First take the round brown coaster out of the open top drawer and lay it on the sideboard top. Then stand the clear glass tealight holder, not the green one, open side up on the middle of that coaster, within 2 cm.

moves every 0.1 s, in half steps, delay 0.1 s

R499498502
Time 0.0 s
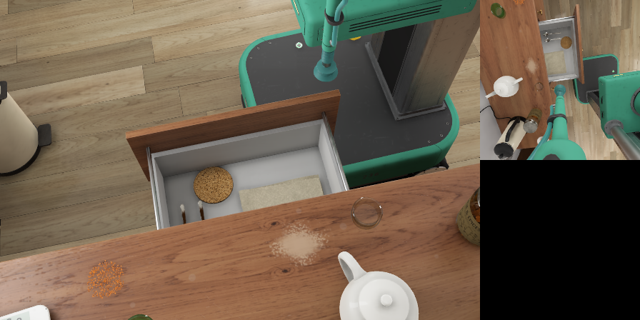C563 R518659361500600500479500598040e535549450

R497502503
R492508503
R483520504
R474532505500498500500
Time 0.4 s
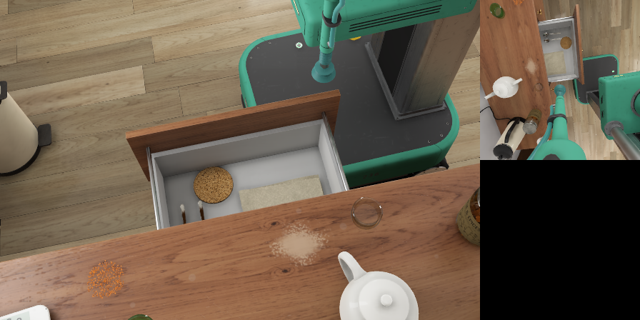C563 R517660361500600500479500598040e535549449

R465546507
R455558510500498500500
R448568511
R443574511497498501500
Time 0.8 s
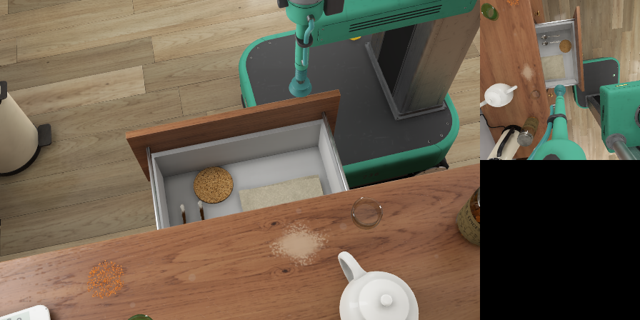C563 R509672363501600501477499597040e532550445

R442578511497496501500
R442578511
R442578511499498502500
R443578511499498502500
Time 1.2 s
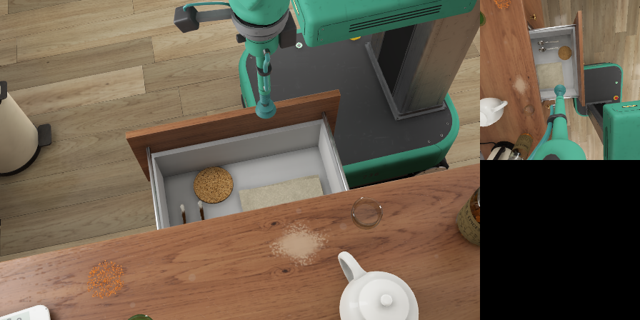C563 R496690365501600500476500597040e526554436

R445580512499498502500
R448582511499498502500
R451582510499498502500
R451582508
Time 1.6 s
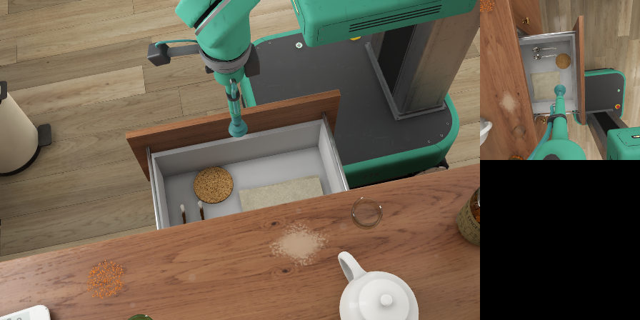C563 R484709367501600501474499597040e517561426

R455586510497498501500
R458588509497496501500
R462588508
R467590508498498504500
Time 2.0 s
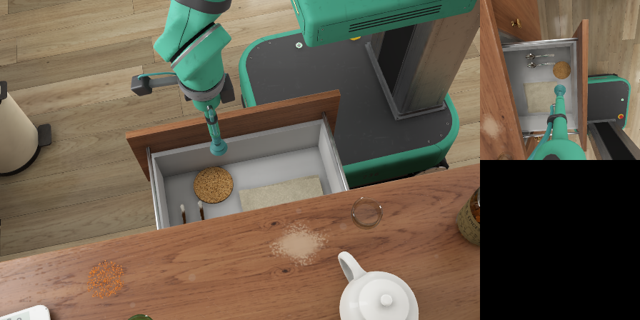C563 R474728369501600500472500596040e506572416

R474588506
R481584505499498502500
R488574504
R496558500
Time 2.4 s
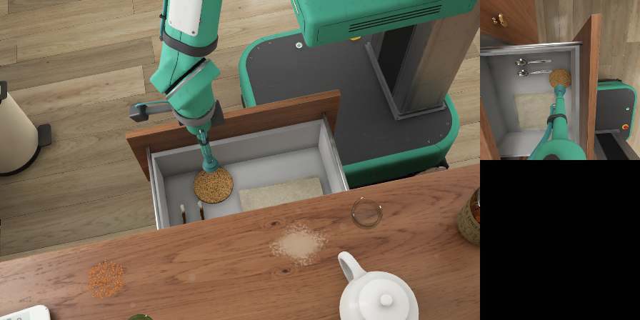C563 R468748370501600501471499596040e496585407

R499540502
R501526503
R500512500
hold
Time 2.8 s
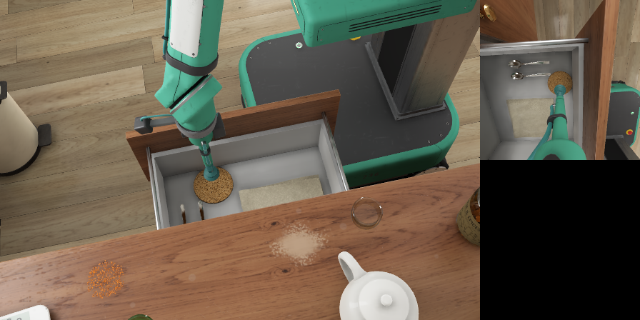C563 R468757370500600501471500596040e493593403

hold
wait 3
R501496503
hold
hold
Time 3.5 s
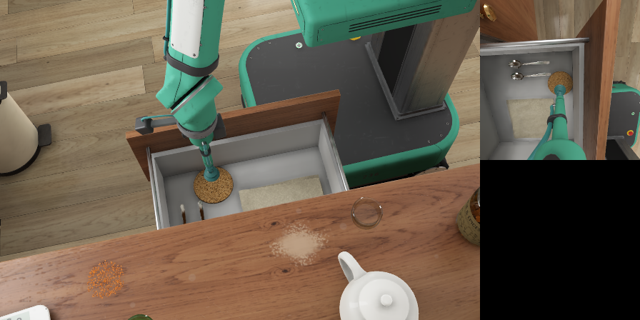C563 R468757370500600500471500596040e493593403

R499498502500500500460
R499502502
R497508501
R496518500
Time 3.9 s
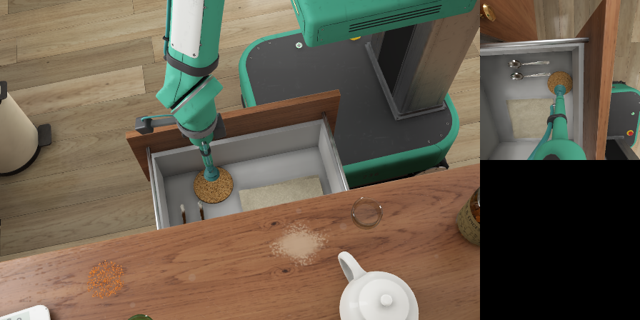C563 R468757370500600500471500596040e493594403

R496526500
R497532501
R499534502
R501532503
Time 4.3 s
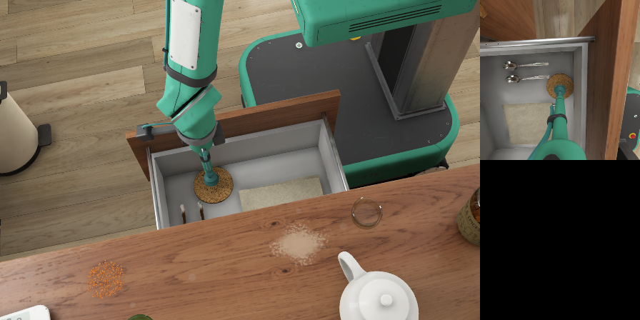C563 R467764370500600501471500596000e491599401

R499528502
R500520500
R500514500
R500508500
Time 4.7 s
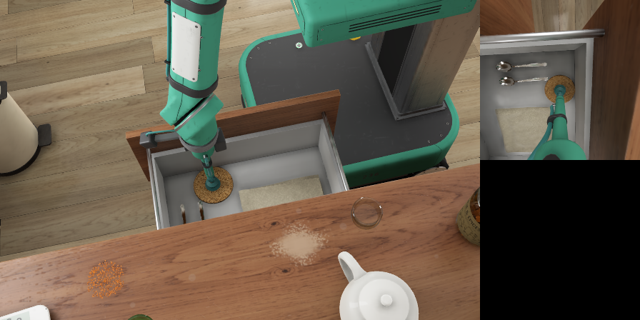C563 R467770370500600501471500596000e489604399

R499510502
hold
hold
R501502503
R502492501
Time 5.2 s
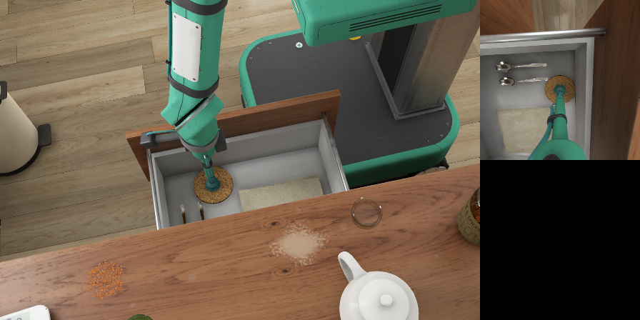C563 R467770370500600500471500596000e489605399

R500472500
R500450496
R503432486
R505420476
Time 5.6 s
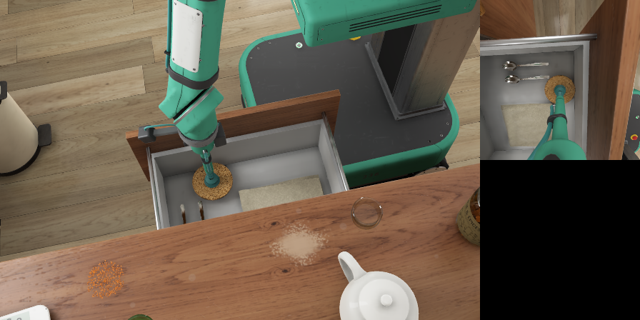C563 R468763369500600500471500596000e491600401

R505410476
R504404480
R502400486
R502400490
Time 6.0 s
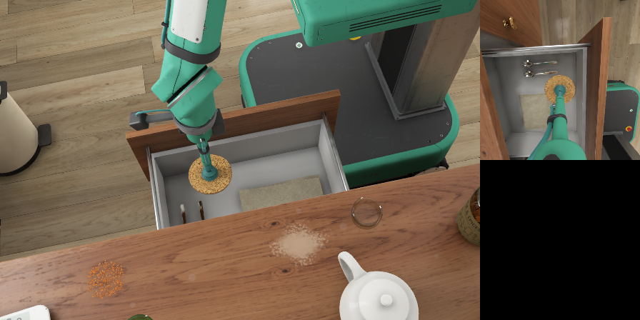C563 R469742364500600500471500596000e497586406

R503408488
R504416480
R508428460
R512436438
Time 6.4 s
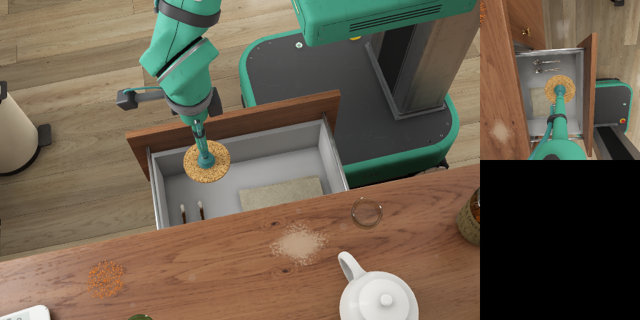C563 R470723360500600500471500596000e504574413

R517450421
R519460412
R519472406
R520478404
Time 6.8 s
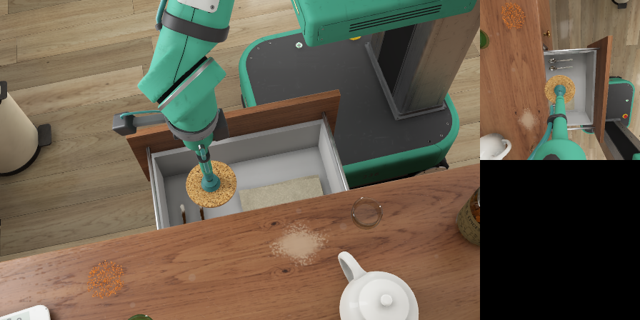C563 R473712342500600501471499596000e508574408

R520486404
R519492406
R518504419
R514516434
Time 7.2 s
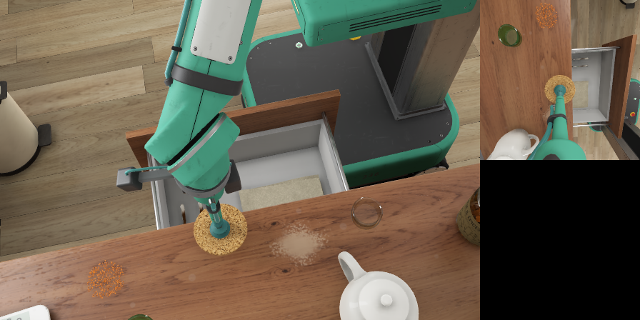C563 R478710321500600501471499596000e509581397

R507528455
R504536476
R501530492
R501520498
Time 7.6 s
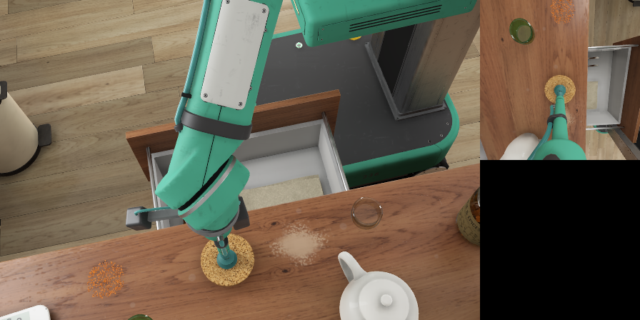C563 R480716313500600501471499596000e509589389

R499508502
hold
hold
hold
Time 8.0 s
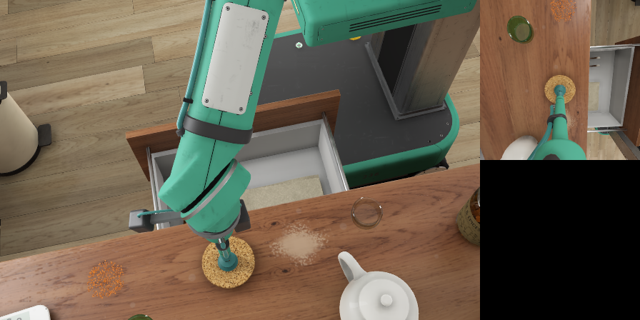C563 R480718313500600500471500596000e509591389

hold
hold
R498500499
hold
R498500499
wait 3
R499504502
R499508502
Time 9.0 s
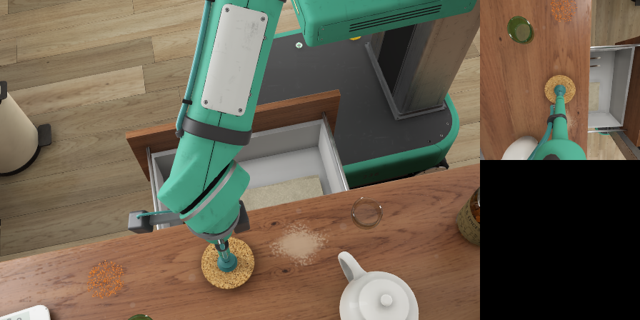C563 R480718312500600500471500596000e509591389

R500510500
R498510499
R500510500
R499510502
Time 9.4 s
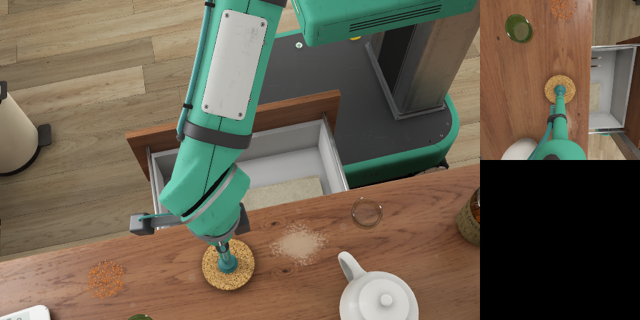C563 R480721312500600500471500596000e508592388

R500510500
R498510499
R500500500
hold
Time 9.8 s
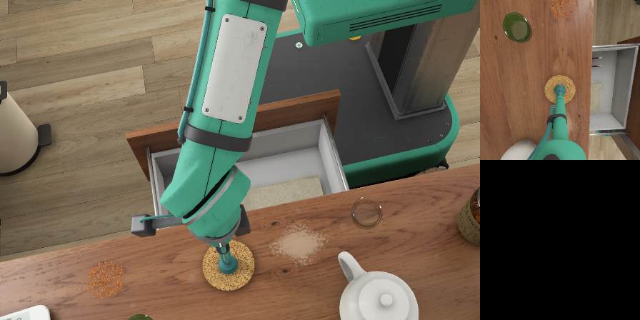C563 R480722312500600500471500596000e508593387

hold
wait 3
R497498501500500500530
hold
hold
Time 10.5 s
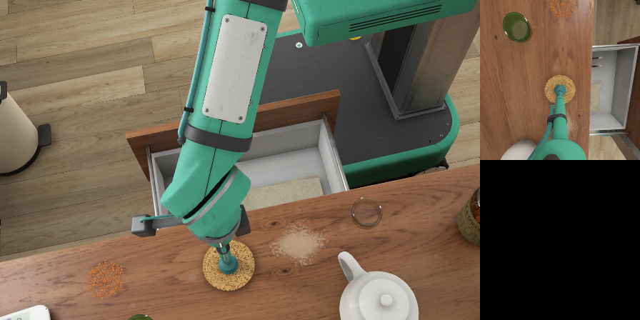C563 R480722312500600500471500596000e508593388

R500500500
hold
hold
hold
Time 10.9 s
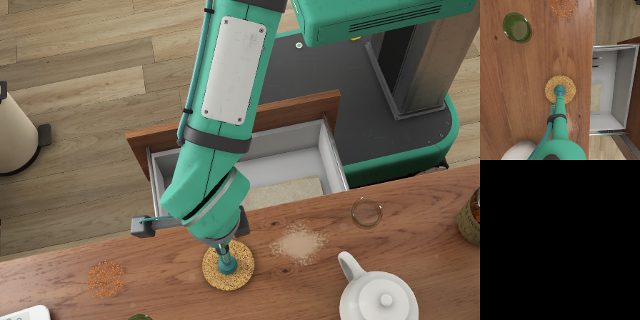C563 R479722312500600500471500596040e508593388

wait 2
R499492502
R499484502
R506470502
R513456505
R530448512
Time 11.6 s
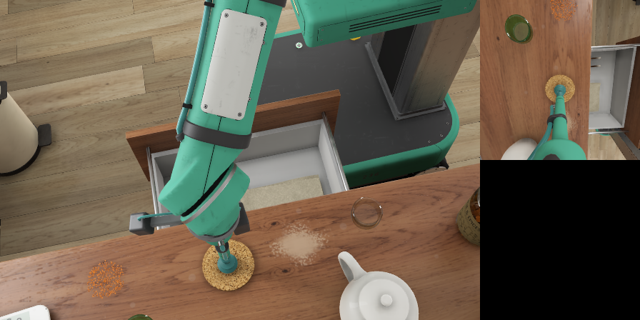C563 R480719313500600500471500596040e509591389

R553450519
R576462527500498500500
R589474532
R596484535
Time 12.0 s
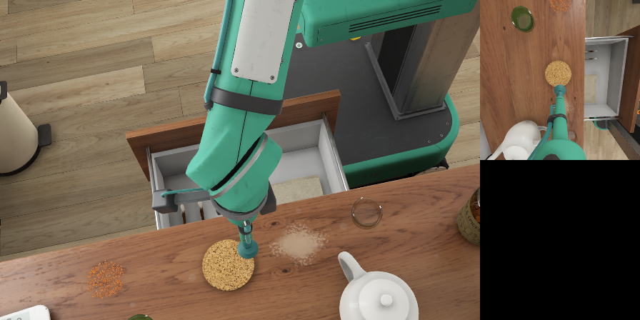C563 R491709316500600500470500595040e516581394

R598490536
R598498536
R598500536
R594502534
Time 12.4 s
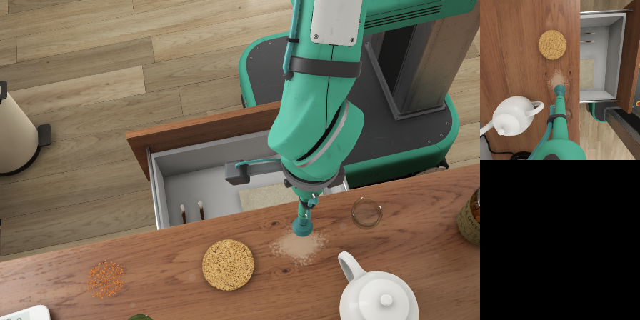C563 R513708324499600500470500595040e526574401

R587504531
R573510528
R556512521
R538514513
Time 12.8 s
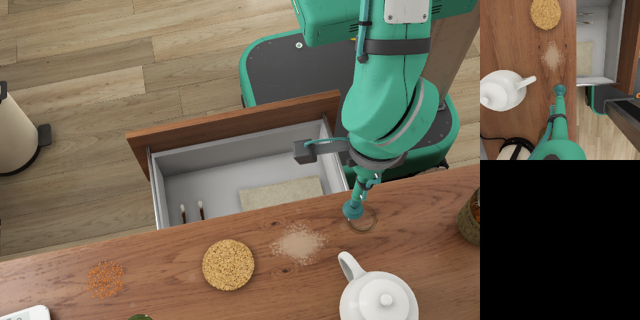C563 R532709330499600500470500595040e535571405

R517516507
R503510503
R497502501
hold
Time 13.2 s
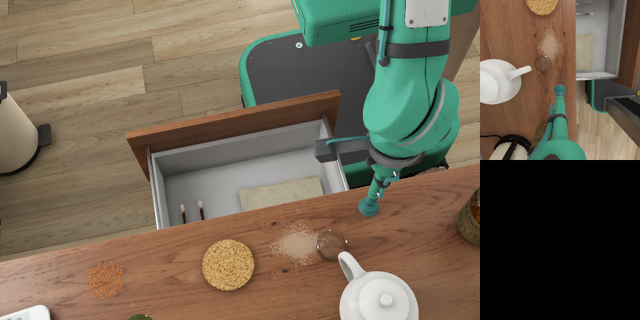C563 R537713332500600500470500595040e537572404

hold
hold
R495498496
R489498489
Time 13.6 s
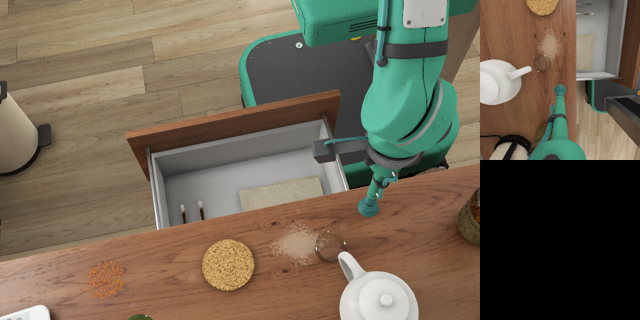C563 R537713332500600500470500595040e537572404

R477498482
R468498474
R459498464
R455498458
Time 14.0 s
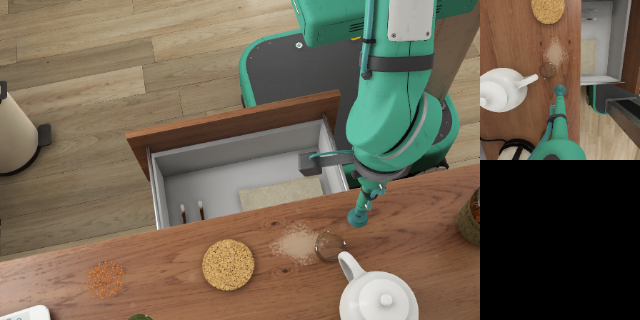C563 R531713327500600500470500595040e535574401

R456498460497500501500
R463498470
R476498479
R486498488
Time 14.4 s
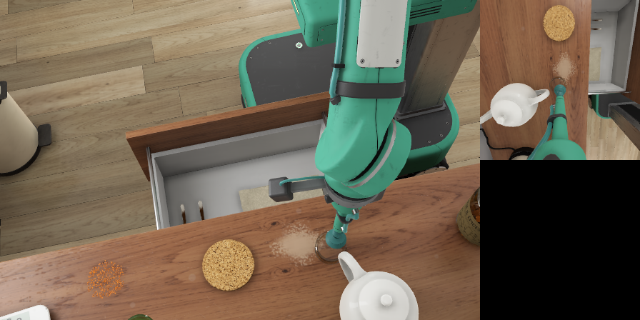C563 R522713318500600500470500595040e531578396

R493498495
hold
hold
hold
hold
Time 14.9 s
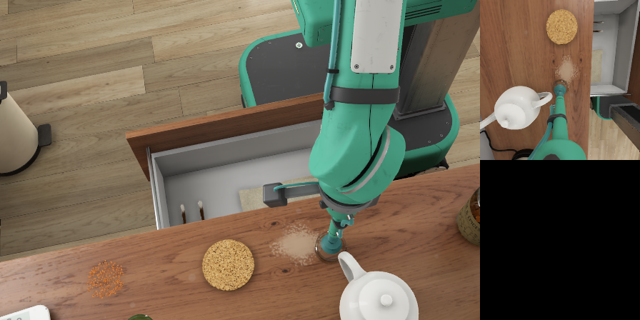C563 R521713317500600499470501595040e530579395

hold
R501498503
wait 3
R499504502500500500460
R499512502
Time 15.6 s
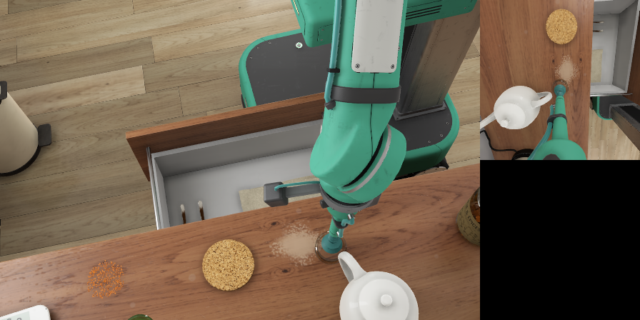C563 R521713317500600499470501595040e530579395

R499524502
R500532500
R499530502501500498500
R499520502
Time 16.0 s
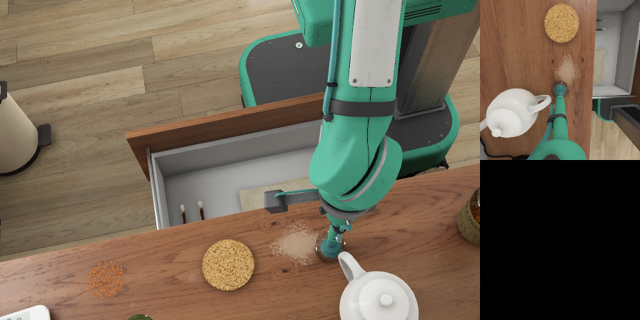C563 R521719317500600500470500595000e530582393

R499514502500500500500
R499510502
R499506502
hold
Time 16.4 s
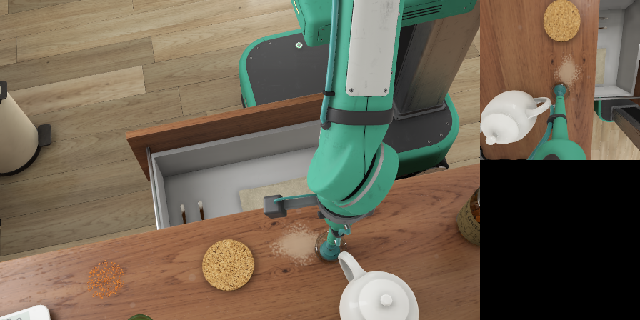C563 R521721317500600500470500595000e529584391

hold
R500498504
R498488504
R491476505
R481468510
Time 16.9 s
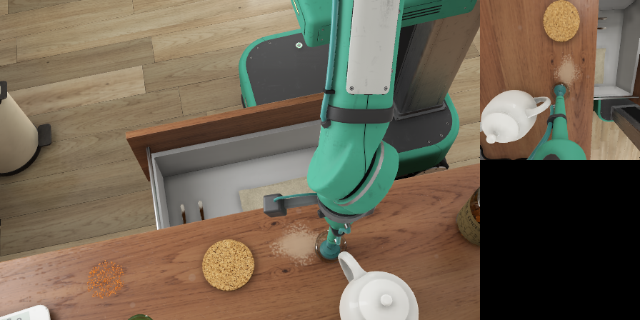C563 R521720317500600500470500595000e529583392

R463468515
R445468514
R429476504
R419482493502500501500
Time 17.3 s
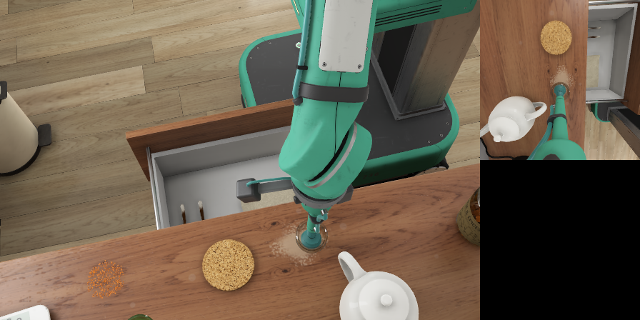C563 R511714320500600500470500595000e526579396

R415488485
R417492481
R418496479
R420502480
